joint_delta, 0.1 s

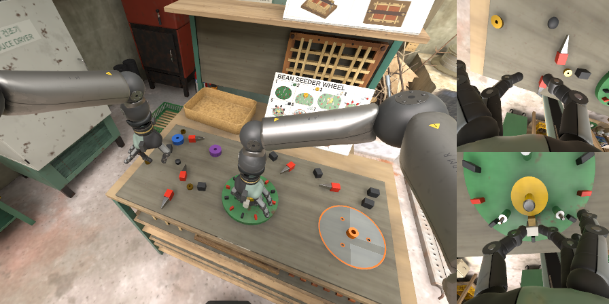R joints 89 18 -113 97 -68 -4 -80, 483 -64 75, 0 -1 -100, -35 -94 1, 15, tips 0 -18 144, 23 78 145, 0 15 146, -23 78 145. L joints 102 31 -125 77 -63 16 -136, 621 270 140, 1 1 -100, -4 -100 -1, 34, tips 0 27 145, 23 -102 129, 0 -25 147, -23 -101 131. Torso joints 830. Base. Head 0 48. Camera 136 1 724, 67 0 -75, 0 -100 0

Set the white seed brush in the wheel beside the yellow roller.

R488495494489509491494486t500511496i500500500m500484493r500500500 L500500500499500500500501t500500500i500500500m500499500r500498498 B500500500
